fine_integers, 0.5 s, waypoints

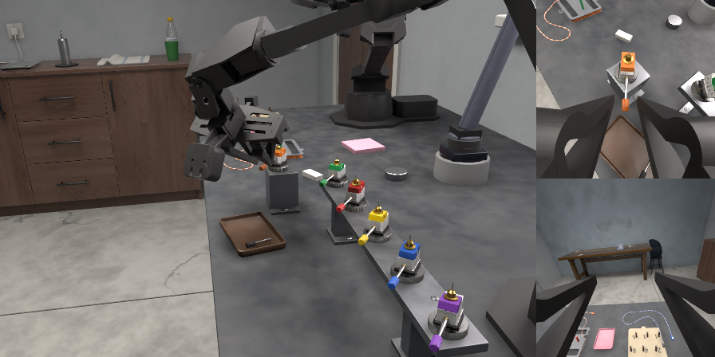R 253 -486 1126, 99 13 -11, 13 -99 -6, 66. L 399 126 901, -37 -47 -80, -81 58 3, 26. Camera 438 882 1167, -6 -93 -36, -100 8 -3
25302,-48553,112630,-22432,-799,-20094,6600,39915,12626,90142,11688,-22459,3498,2569

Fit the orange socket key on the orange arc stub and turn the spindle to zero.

25318,-48558,112619,-22434,-802,-20084,6600,40041,12825,90654,10453,-22408,4741,2569
